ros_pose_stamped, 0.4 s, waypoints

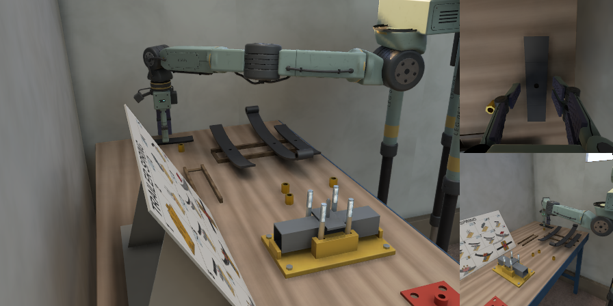R 806 -355 32, 1 -1 -100, -14 -99 1, 58. Base. Camera 995 984 515, -27 -88 -39, -95 30 -3
pose: {position: {x: 0.8062, y: -0.3545, z: 0.0319}, orientation: {x: 0.997, y: -0.072, z: 0.004, w: 0.003}}
gripper: {position: 0.0582}
base: {forward: 0.0000, left: 0.0000, turn_left: 0.000}

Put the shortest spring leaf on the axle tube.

pose: {position: {x: 0.8060, y: -0.3545, z: 0.0198}, orientation: {x: 0.998, y: -0.068, z: 0.005, w: 0.004}}
base: {forward: -0.0005, left: 0.0000, turn_left: 0.000}
